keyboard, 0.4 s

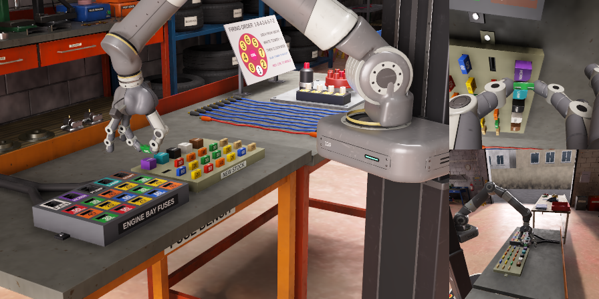R -212 499 1698, 12 97 22, -87 0 49, 25, tips 0 -26 176, 30 95 176, 0 22 178, -30 95 176. Base. Camera 563, 0 29 96, 100 2 0

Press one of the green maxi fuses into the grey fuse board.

> d6 f13 w9 i11 e3 l7 x15
